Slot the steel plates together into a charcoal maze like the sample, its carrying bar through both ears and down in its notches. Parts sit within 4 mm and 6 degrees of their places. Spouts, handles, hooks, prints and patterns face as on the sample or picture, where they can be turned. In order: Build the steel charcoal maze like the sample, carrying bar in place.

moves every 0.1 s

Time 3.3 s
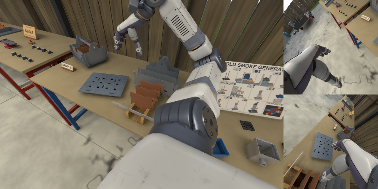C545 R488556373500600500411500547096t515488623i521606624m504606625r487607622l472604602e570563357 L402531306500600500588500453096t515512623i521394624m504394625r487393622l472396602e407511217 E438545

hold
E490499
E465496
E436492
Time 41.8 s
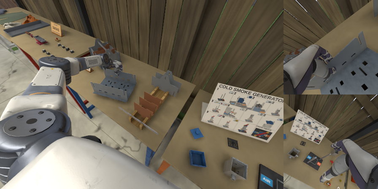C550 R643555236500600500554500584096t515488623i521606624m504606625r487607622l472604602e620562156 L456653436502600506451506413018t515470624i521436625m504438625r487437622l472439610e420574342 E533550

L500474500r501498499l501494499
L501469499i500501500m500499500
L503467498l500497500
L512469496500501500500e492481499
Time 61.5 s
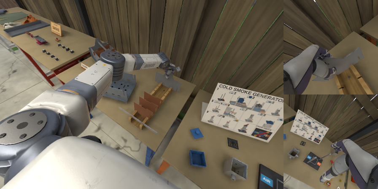C550 R643555236500600500554500584096t515488623i521606624m504606625r487607622l472604602e620562156 L552647418503600504436505424016t515469625i521437625m504437625r487437621l472435609e472574350 E533550

Lt500494500i500505500m500505500r500505500l500505500
Lt500495500i500505500m500505500r500505500l500505500
Lt500495500i500505500m500505500r500505500l500505500
Lt500495500i500505500m500505500r500505500l500505500
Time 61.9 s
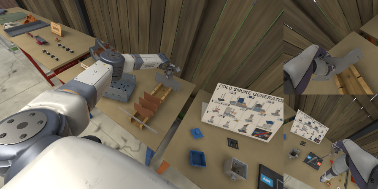C550 R643555236500600500554500584096t515488623i521606624m504606625r487607622l472604602e620562156 L552647418503600504436505424002t515461625i521444626m504444625r487444622l472442609e472574350 E533550

Lt500495500i500503500m500505500r500505500l500505500
Lt500494498i500503499m500501499r500505500l500505500
Lt501487495i499506497m500501498
Lt502480492i499509496m500503498r501503499
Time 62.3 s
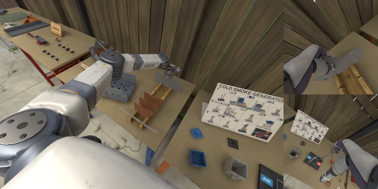C550 R643555236500600500554500584096t515488623i521606624m504606625r487607622l472604602e620562156 L552647418503600504436505424000t515460625i521446626m504446625r487448622l472448609e472574350 E533550

Lt502481492m500504498r501504498
L500498500t502481492i500510496m500505498l500501500
L500494500
L500487501i499510496
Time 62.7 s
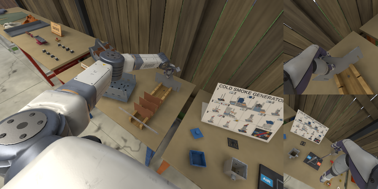C550 R643555236500600500554500584096t515488623i521606624m504606625r487607622l472604602e620562156 L552647417503600504436505424000t516459624i522446625m504446625r487448622l472449609e472574350 E533550

L500476501m501504498
L498469500500499499500
L495465498500497500500e487479505
L490469498500493500500e485479505
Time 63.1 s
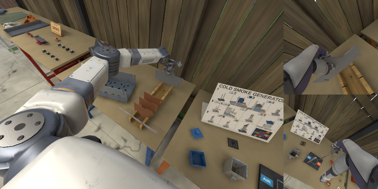C550 R643555236500600500554500584096t515488623i521606624m504606625r487607622l472604602e620562156 L551637417503600504437505422000t516459624i521445626m504447625r488450622l472449609e468568352 E533550

L484477497501488500500e480482504
L477485496500484500500e480487504
L474488496500482500500e479489502
L473489496500481500500e480492501
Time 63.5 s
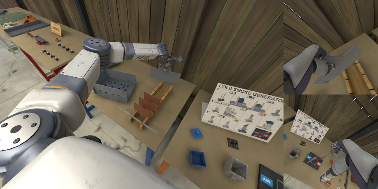C550 R643555236500600500554500584096t515488623i521606624m504606625r487607622l472604602e620562156 L543630416502600505455506411000t516459624i521445626m504447625r488450621l472449609e459562353 E533550

L473491495500481500500e481493500
L473491495500481500500t500482493i499512496r500502499e483494500
L473491495500481500500e486493500
L472491495499481500500e487495500
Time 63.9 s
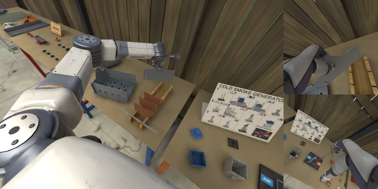C550 R643555236500600500554500584096t515488623i521606624m504606625r487607622l472604602e620562156 L531626415501600506481506402000t516459624i520445626m504447625r487450621l472449609e452560353 E533550

L472490496499481500500e487495499
L472491495500480501500e489495499
L473490495500480501500e491494499
L472491495500481500500e490495499
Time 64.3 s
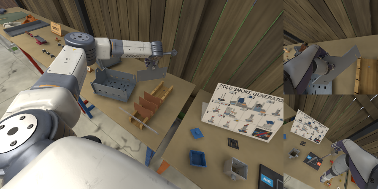C550 R643554236500600500554500584096t515488623i521606624m504606625r487607622l472604602e620562156 L519623413499600506509506401000t516459624i520445626m504447625r487450621l472449609e447558353 E533550

L473491495500481500500e491496499
L473492495500481501500e493497499
L473491496500481501500e493498499
L472490496499481500500e492496499
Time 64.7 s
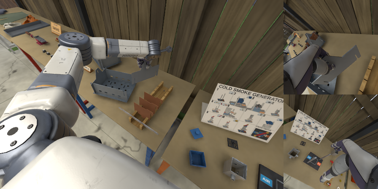C550 R643555236500600500554500584096t515488623i521606624m504606625r487607622l472604602e620562156 L508621411497600506535506407000t516459624i520445626m504447625r487450621l472449609e443557352 E533550

L472491495499480500500e493497499
L473490495500480500500e493495499
L473491495500481500500
L472490496500481501500
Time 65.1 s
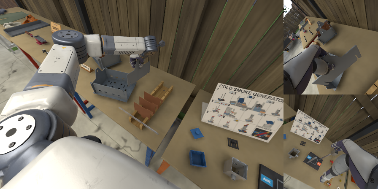C550 R643555236500600500554500584096t515488623i521606624m504606625r487607622l472604602e620562156 L496617409497600504560506420000t516459624i520445626m504447625r487450621l472449609e439555351 E533550

L473491496500481501500t499482493i500513495m500503499
L473491496500481500500
L472492495499481500500
L475495496499483501500
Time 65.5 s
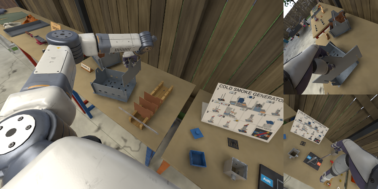C550 R643554236500600500554500584096t515488623i521606624m504606625r487607622l472604602e620562156 L485614408496600503580505440000t515459625i521445626m504447625r487449622l472449609e436555350 E533550

L479501496500485501500
L486507497500490500500
L492511499500494500500
L497511499
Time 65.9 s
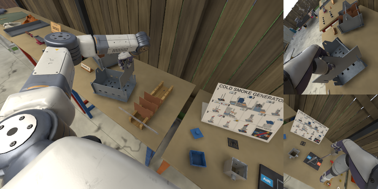C550 R643554236500600500554500584096t515488623i521606624m504606625r487607622l472604602e620562156 L478617407495600502588506453000t515459625i521445626m504447625r487449622l472449609e434557350 E533550

L499508499
L500503499500500500500
hold
hold
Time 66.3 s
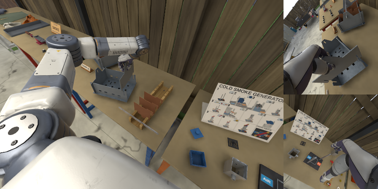C550 R643554236500600500554500584096t515488623i521606624m504606625r487607622l472604602e620562156 L478620406495600502589506454000t515459625i521446626m504447625r487449622l472449609e434558350 E533550

hold
hold
hold
hold
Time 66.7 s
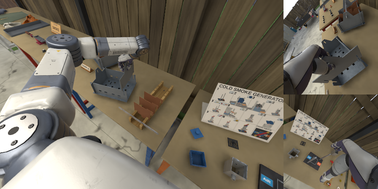C550 R643554236500600500554500584096t515488623i521606624m504606625r487607622l472604602e620562156 L478620406495600502589506454000t515459625i521445626m504447625r487449622l472449609e434558350 E533550

hold
L501499499501499500500
L501501498
L501505498501499500500e501500500
